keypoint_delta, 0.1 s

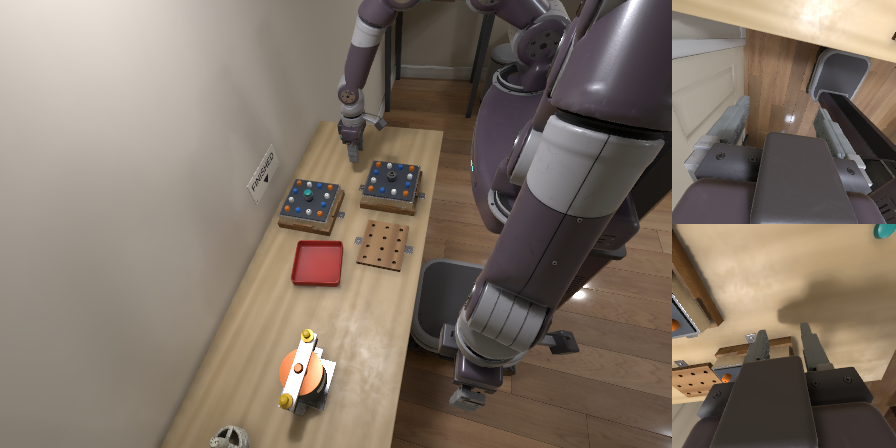R -23 724 805, 0 100 -1, 30 0 95, 46. L 128 555 122, -1 100 -1, 28 1 96, 94. Base. Camera 800, -10 80 59, 99 12 0

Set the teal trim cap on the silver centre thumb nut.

R487509554499500501499499501 L500500500 B500500500
